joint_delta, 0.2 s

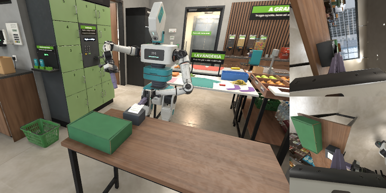R joints 105 33 -110 81 115 -50 -61, 604 -83 191, 26 45 -85, -93 -10 -34, 0. L joints 32 26 -75 96 -55 -73 9, 590 126 90, 99 12 0, 0 0 100, 0. Torso joints 407. Base. Camera 1473 665 558, -81 -46 -36, -50 87 2

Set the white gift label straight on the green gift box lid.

L503502504509505499491499
